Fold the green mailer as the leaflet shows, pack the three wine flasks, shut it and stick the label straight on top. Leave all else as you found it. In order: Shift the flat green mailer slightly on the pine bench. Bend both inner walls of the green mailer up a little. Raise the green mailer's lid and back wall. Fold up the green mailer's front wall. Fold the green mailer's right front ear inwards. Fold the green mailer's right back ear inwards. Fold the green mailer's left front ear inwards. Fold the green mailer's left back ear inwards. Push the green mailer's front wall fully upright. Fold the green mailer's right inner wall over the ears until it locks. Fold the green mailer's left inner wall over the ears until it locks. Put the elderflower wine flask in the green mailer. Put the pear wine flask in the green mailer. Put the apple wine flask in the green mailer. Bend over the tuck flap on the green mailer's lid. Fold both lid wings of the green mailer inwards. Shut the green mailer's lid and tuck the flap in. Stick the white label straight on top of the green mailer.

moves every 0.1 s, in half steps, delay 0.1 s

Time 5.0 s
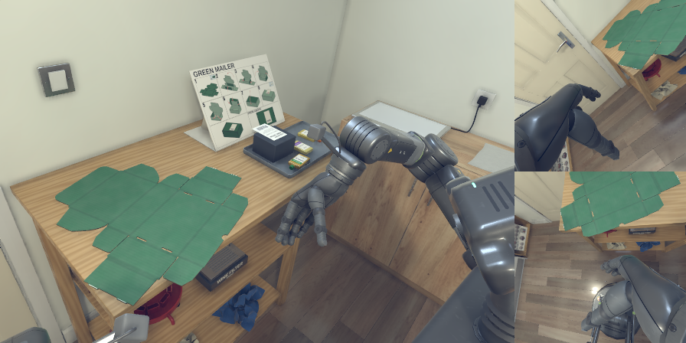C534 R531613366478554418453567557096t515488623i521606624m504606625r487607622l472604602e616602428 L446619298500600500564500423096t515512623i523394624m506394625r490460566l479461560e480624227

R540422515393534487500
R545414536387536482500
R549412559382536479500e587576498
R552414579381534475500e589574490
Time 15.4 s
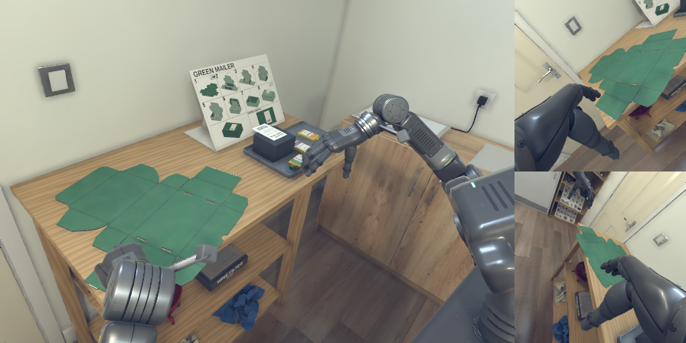C534 R557621434482598495405481475096t515488623i521606624m504606625r487607622l472604602e650620429 L459632351496597523556521420096t515512623i523394624m506394625r490460566l479461560e468634255

L544492554505510509500e488476537
L543492547505510509500e489476533
L540494539505510509500e492478527
L533492532503508509500e494476525
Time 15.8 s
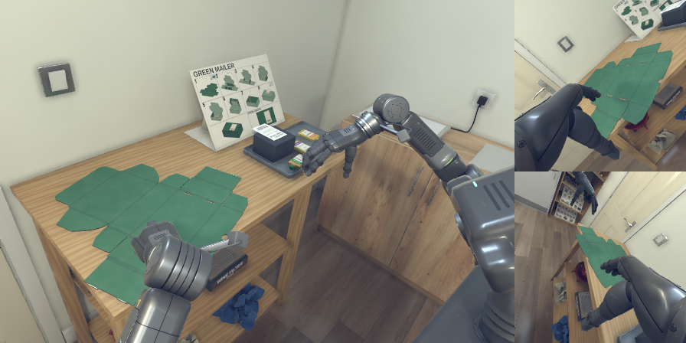C534 R557621434482598495405481475096t515488623i521606624m504606625r487607622l472604602e650620429 L469630363492596527547527416096t515512623i523394624m506394625r490460566l479461560e465628263

L528494525503508509500e496480522
L525496520503506507500e497484516
L518496513501504504500e498488514
L511496508e498490510
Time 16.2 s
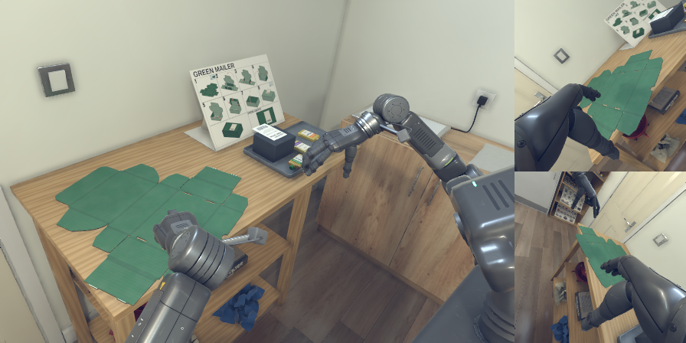C534 R557620434482598495405481475096t515488623i521606624m504606625r487607622l472604602e650620428 L475630370487595529541532414096t515512623i523394624m506394625r490460566l479461560e464624267

L506498503502502502500
hold
L501498496500500500500
hold
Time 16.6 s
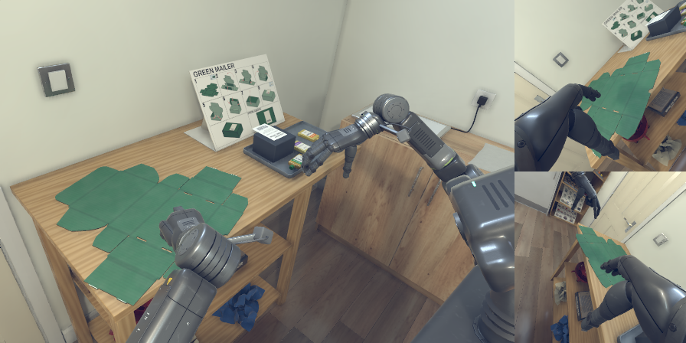C534 R557621434482598495405481475096t515488623i521606624m504606625r487607622l472604602e650620428 L476629371486594530539533414096t515512623i523394624m506394625r490460566l479461560e464623268

hold
hold
L502498498
L502496498
L503496496
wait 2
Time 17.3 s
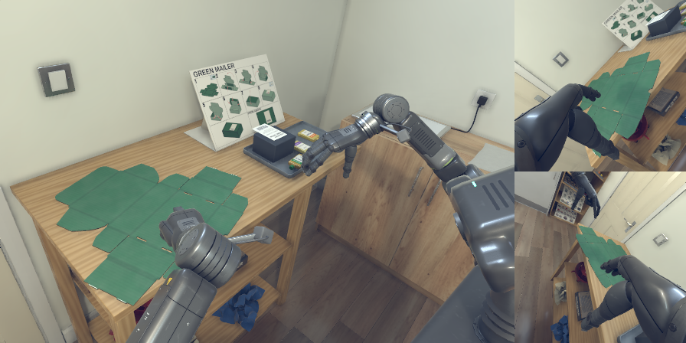C534 R557621434482598495405481475096t515488623i521606624m504606625r487607622l472604602e650620428 L476629371486595529539532414096t515512623i523394624m506394625r490460566l479461560e464623268

hold
L512538476510500504500t500495501i500508501m500505500
L522576453521500509500t500490501i500514501m500511500
L522582449528500513500t500489501i501514501m500512500
L519566460532500515500t500487500i501511500m500512500
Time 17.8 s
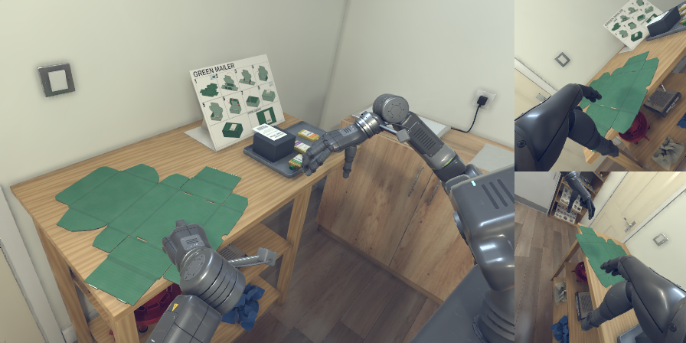C534 R557621435482598495405481475096t515488623i521606624m504606625r487607622l472604602e650620429 L478637366483592536538540417091t515507624i523403626m506399625r490460566l479461560e466627258

L512552476534500516500t500488500i500511500m500512500
L508540487534500516500t500488500i500511500m500512500
L506534491534500516500t500487500i500511500m500512500
L503528492534500516500t500489500i500511500m500512500
